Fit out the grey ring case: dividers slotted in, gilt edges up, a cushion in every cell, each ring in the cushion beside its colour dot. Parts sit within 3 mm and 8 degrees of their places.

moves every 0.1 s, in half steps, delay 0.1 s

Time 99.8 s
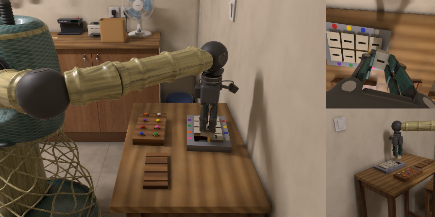C527 R535618461501600500483500401034e433564398

R489522516502488502500
R497514508
hold
hold
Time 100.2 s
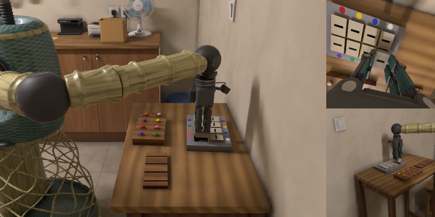C527 R533621464500600501492501400034e433566398

hold
hold
hold
hold
R498512500
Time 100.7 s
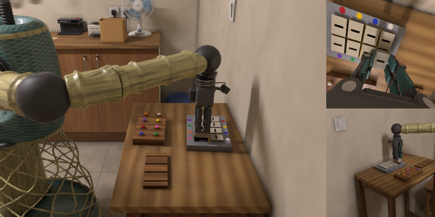C527 R533621464500600501492501400034e433566398

R498522500
R498522500
R500516500
R500514502
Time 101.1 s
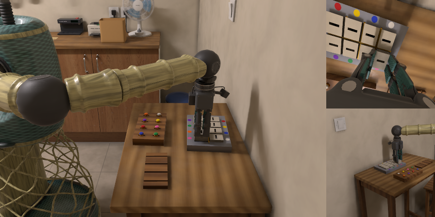C527 R533626464500600501492501400034e433568398

R500514502
R500512500
R500508500e500510498
Re498506498
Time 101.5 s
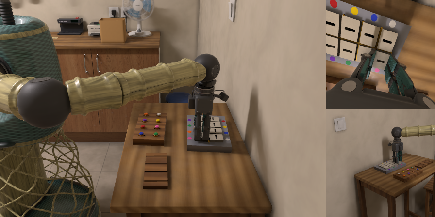C527 R533628464500600501492501400034e433569397

hold
hold
R500500500498500500514
hold
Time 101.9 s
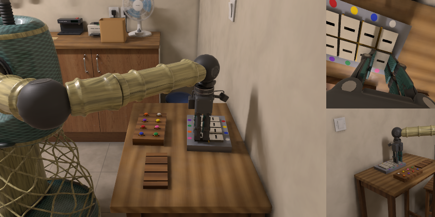C527 R533629464500600501492501400035e433569397

hold
hold
hold
hold
R493482505500500500482
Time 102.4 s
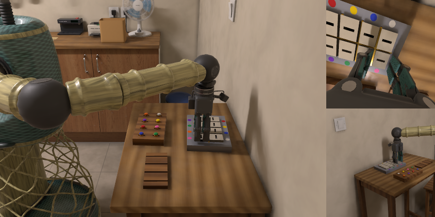C527 R533629464500600500492500400048e433569397

R478466510
R443464527
R410478541e467488468
R394490549
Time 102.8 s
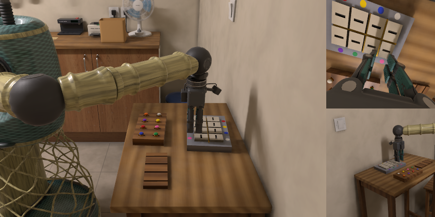C527 R521622469501600500492500400030e428565393

R392498548502498500500
R403500542
R421504535
R447510523
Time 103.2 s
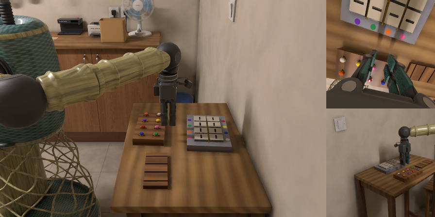C527 R501622479502600501492501400030e422563388

R471512515
R489508506
R496504501
hold
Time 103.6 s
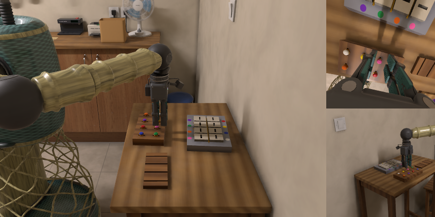C527 R497624480501600501492501400030e421564387

R500500502
Re502506500
hold
hold
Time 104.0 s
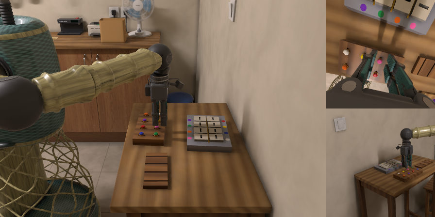C527 R497624481501600501492501400030e421564387

hold
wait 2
R500510500
R500522500
R500526500
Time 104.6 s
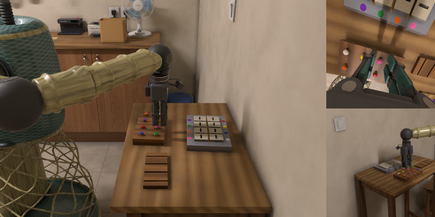C527 R497626481501600501492501400030e422565387

R500520500
R500512500
R500506502
hold
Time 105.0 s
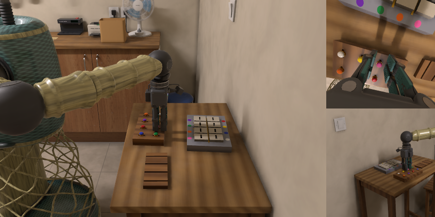C527 R497630480501600501492501400030e422567387

hold
R500498500500498500479
hold
R500500500
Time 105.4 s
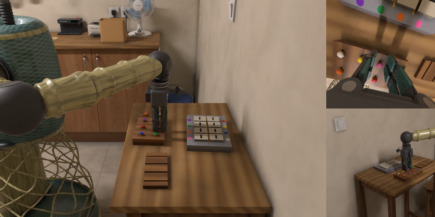C527 R497630481501600501493501400020e422567387

hold
hold
hold
R500476500
R500454500
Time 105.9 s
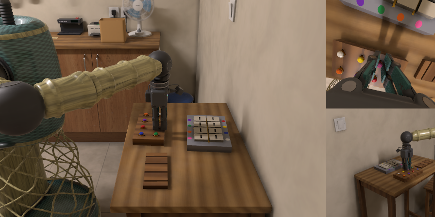C527 R497628480501600501493501400015e422566387

R504452499498504500500
R509466495498508500500
R522474490500520500500e503494505
R533478483500532500500
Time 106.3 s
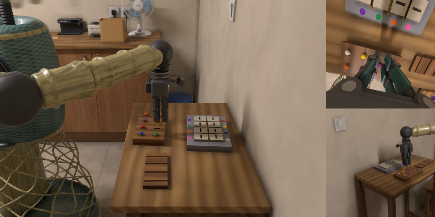C527 R499619479501600501485501401015e421562388

R542484479500546500500
R544490479500560500500
R544494479500566500500
R545498477500568500500
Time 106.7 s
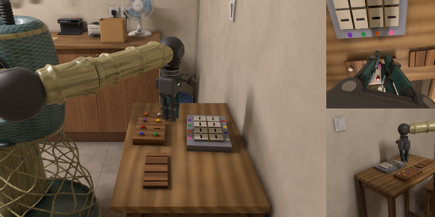C527 R508617474500600501446501416015e423559390

R545498475500568498500
R543498477498568498500e508496510
R543498477498566500500
R545500477500566500500
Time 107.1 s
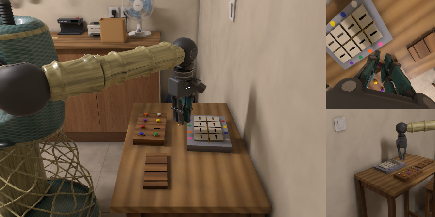C527 R518617469500600500412500453015e426558393

R545500477500566498500
R542502479500562498500
R542504479498552500500
R542508479498538500500
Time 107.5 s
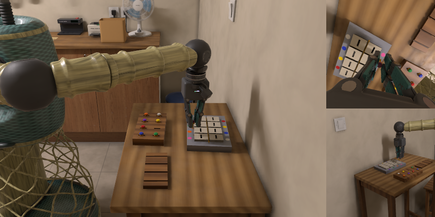C527 R528617464500600501400500497015e429557397

R531512483500522498500
R518514489500510498500
R507508495
R502502500
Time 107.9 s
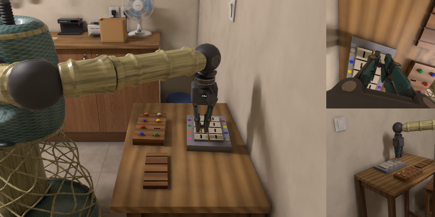C527 R533620461501600501400500508015e431558398

hold
hold
hold
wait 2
R500510502
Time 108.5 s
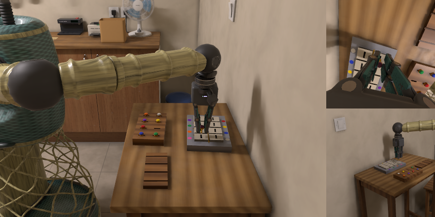C527 R533620461501600501400501508015e431558398

R500520502
R500522500
R500516500
R500516500
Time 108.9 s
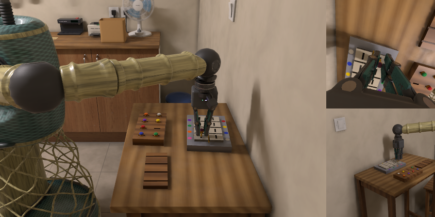C527 R533624461501600501400501508015e431560398

R500516502
R500516502
R500514500
R500510500
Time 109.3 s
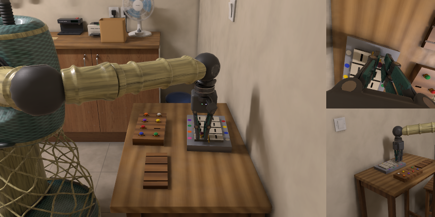C527 R533627461501600501400501508015e431561398

R500508500
hold
hold
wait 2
R500502500500500500511
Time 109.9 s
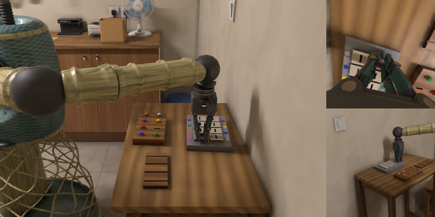C527 R533628461501600501400501508015e431562397

hold
hold
hold
hold
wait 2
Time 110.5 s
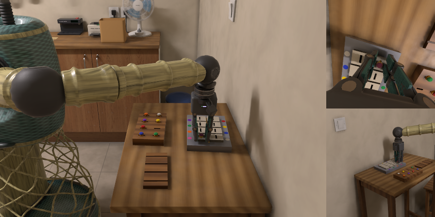C527 R533628461501600501400501508026e431562397

R498480502500500500504
R495464507500498500500
R480464519500488500500e494488497
R466476531500476500500e495494495
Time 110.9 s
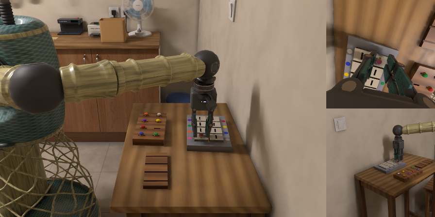C527 R531623463501600501400501504030e430559397

R459484538500458500500e491496492
R457490539500444500500
R454496541500436502500
R455498539500432502500
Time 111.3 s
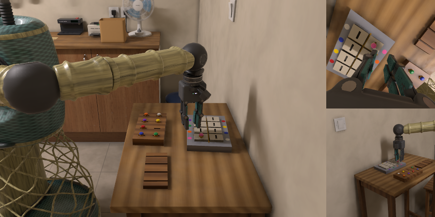C527 R521621472501600501406501466030e428559396

R457500539500430500500
R456500541500428500500
R456500541500428502500e501512496
R456500541500430502500
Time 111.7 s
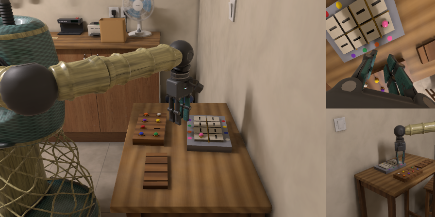C527 R512620480501600500437501422030e428560394

R457502539500432502500
R454502541500434500500
R454504541502444500500
R459508538500458502500
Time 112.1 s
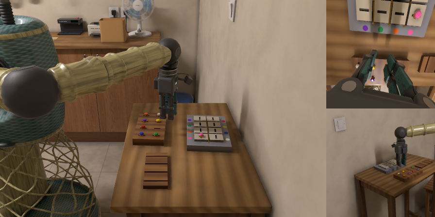C527 R502621489501600501481501402030e428561394

R471512527500474502500
R483516517500488500500
R491512507
hold
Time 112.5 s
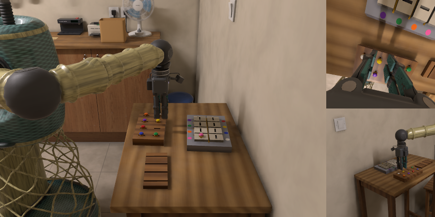C527 R497624493501600500493500400030e429562395

hold
hold
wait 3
R500510500
R500522500e503522496
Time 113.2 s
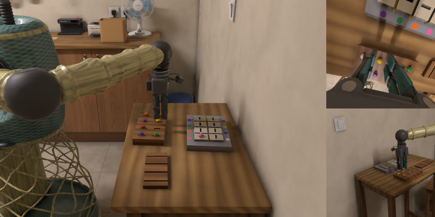C527 R498624493501600500493500400030e429563395

R500526500e504522499
R500522500
R500512502
R500506502
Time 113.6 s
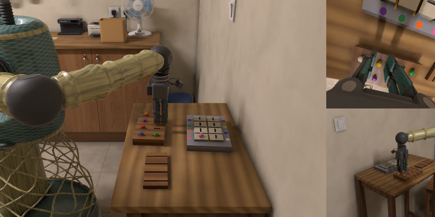C527 R498629493501600500493500400030e429566394

hold
R500500500500500500479
hold
hold
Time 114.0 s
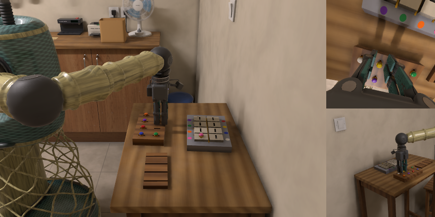C527 R498630493501600500493500400016e430566394

hold
hold
hold
R500476500
R500452500
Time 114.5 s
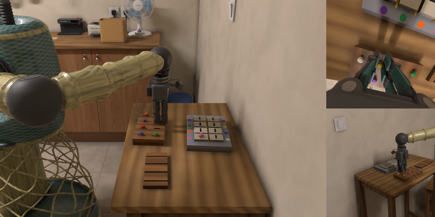C527 R498628493501600500493501400014e429565394

R506448499500502500500
R514458498500508502500
R533466496500520502500
R548472492500534500500
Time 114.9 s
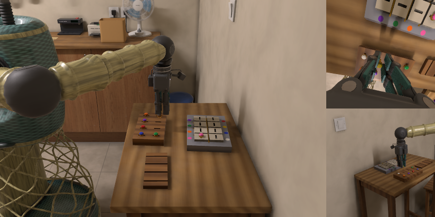C527 R501618492500600500485500401014e430560396

R557480490500548498500
R561490488500560498500
R563496487500564498500e520498524
R563498487500566500500
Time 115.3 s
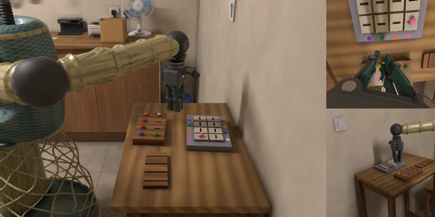C527 R514615489500600501446501416014e433558401

R563500487500568500500
R561500488498568498500
R561498488498566498500
R563500487498566498500
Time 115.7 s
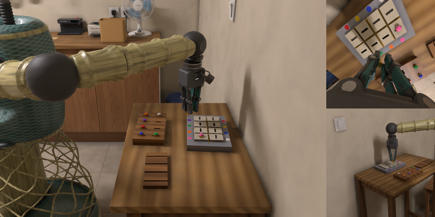C527 R528615486500600501412500453014e438556408

R563502489500566498500
R561504488500562498500
R561508488498552498500
R557512490498538498500
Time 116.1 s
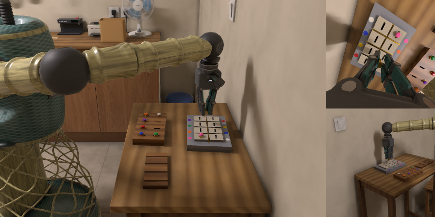C527 R542616483500600501400500497014e443556415

R540518493500522498500
R521520496500510498500
R507514497
hold
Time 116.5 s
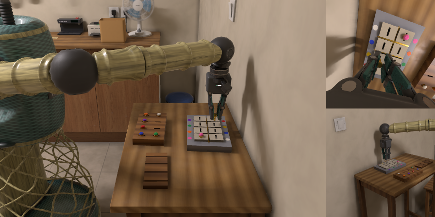C527 R548620482501600501400501508014e446558419

R500500502500500500500
hold
hold
hold
hold
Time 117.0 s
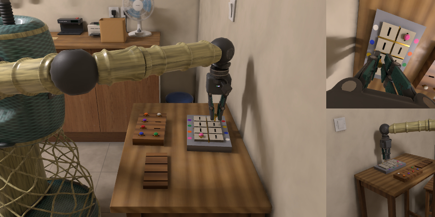C527 R548620482501600501400501508014e446558419

hold
R498510500
R498520500
R500522500
R500516500
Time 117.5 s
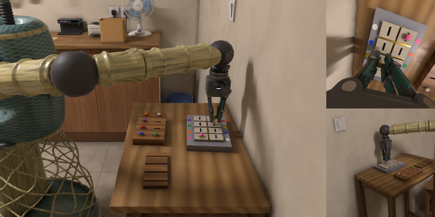C527 R548623482501600501400501508014e446560418

R500514502
R500516502
R500516500
R500514500
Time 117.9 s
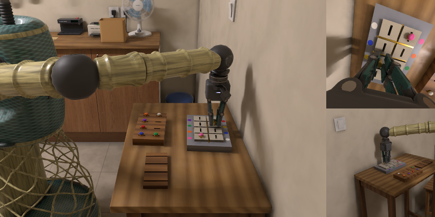C527 R548627482501600501400501508014e446561418

R500510500
R500506500
hold
hold
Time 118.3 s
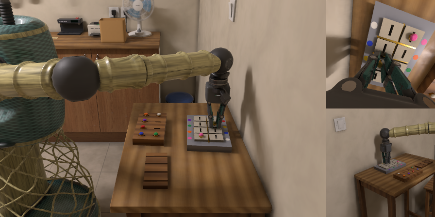C527 R548628482501600501400501508014e446562418

R500502500500500500511
hold
hold
hold
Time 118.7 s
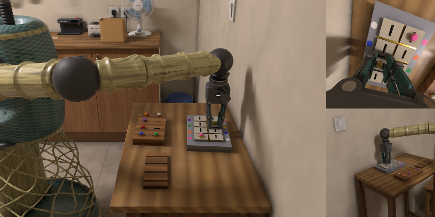C527 R548628482501600501400501508026e446562418

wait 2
R496480499500500500505
R488462498500498500500
R469462493500488500500
R449474487500474500500
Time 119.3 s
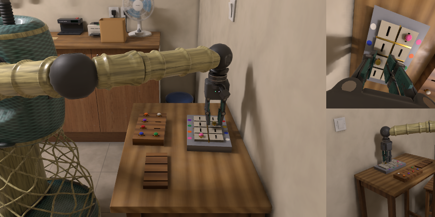C527 R544623482501600501400501504031e444559415

R440486481500458500500e466498449
R436492483500444502500
R436496483500434502500
R436498483500430502500
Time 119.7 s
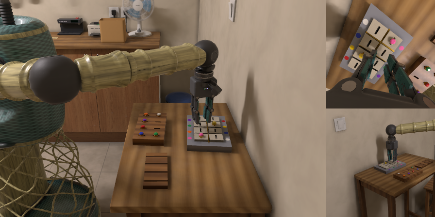C527 R531621478501600501406501466031e436558404

R434500482500430502500
R434500482500430502500
R436500483500428502500
R436500481500428502500
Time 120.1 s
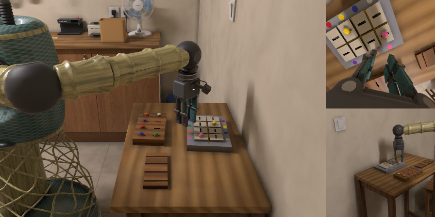C527 R517621474501600500437501423031e427559394

R436500481500430502500e461516457
R436502483502434502500e459520456
R436506483500444502500e460516461
R440508483500458502500
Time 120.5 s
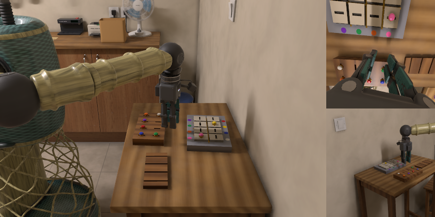C527 R502621470501600500480501402031e418563384

R455512488500474502500
R475518494500488502500
R490514498
hold
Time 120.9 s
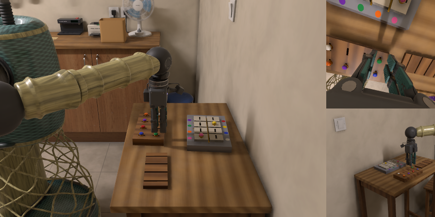C527 R496624468501600500493500400031e414564381

R498498502500500500500
hold
hold
hold
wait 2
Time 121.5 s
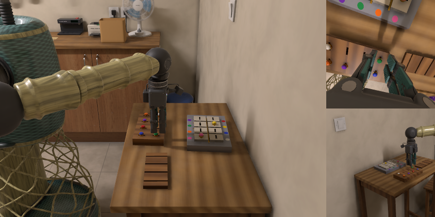C527 R496624468501600500493500400031e414564381

R502512500
R502522500
R502526500
R502522502
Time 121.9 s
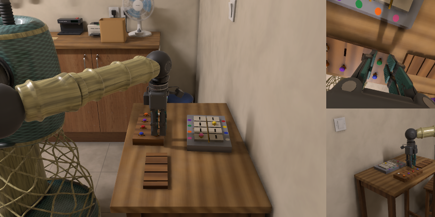C527 R496628468501600500493500400031e414566381

R500514502
R500506500
R500502500
R500500500500500500478
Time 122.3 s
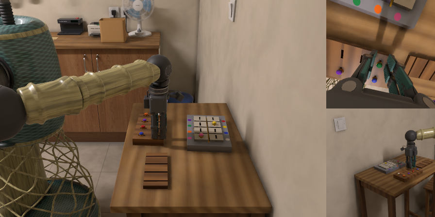C527 R496630468501600500493500400031e414567381

hold
hold
hold
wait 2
R500476502
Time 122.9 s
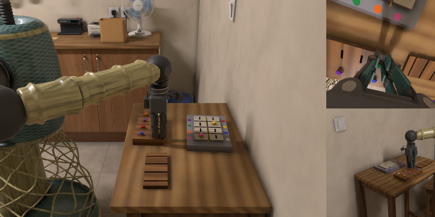C527 R496630468501600500493500400015e414567381

R500454502
R502452502500502500500
R508464503500506500500
R523468508500518500500
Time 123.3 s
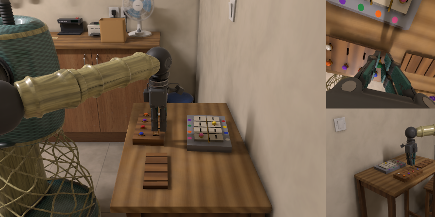C527 R496622468501600500492501400015e414562382

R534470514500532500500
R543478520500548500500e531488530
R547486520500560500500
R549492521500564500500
